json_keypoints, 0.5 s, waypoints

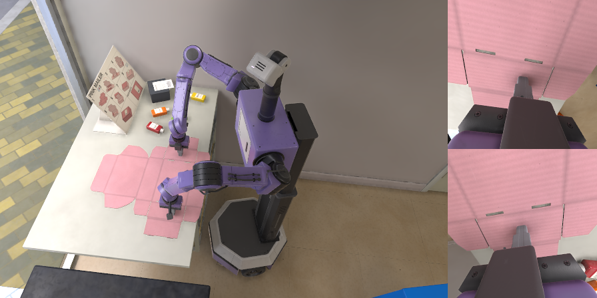R 396 -187 15, 0 0 -100, 96 -27 0, 0. L 462 148 15, 0 0 -100, -96 28 0, 0. Base. Camera 409 857 1394, -14 -60 -79, -98 17 5
{"right": {"points": [396.7, -186.5, 135.0, 386.7, -183.8, 15.0, 405.9, -189.2, 15.0]}, "left": {"points": [461.9, 148.1, 135.0, 452.6, 150.6, 15.0, 471.8, 145.0, 15.1]}, "base": [0.0, 0.0, 0.000]}

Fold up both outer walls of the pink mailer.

{"right": {"points": [498.0, -169.0, 127.9, 488.0, -168.2, 7.9, 507.9, -169.6, 7.9]}, "left": {"points": [491.3, 171.3, 128.9, 481.7, 172.2, 8.9, 501.7, 170.7, 9.0]}}
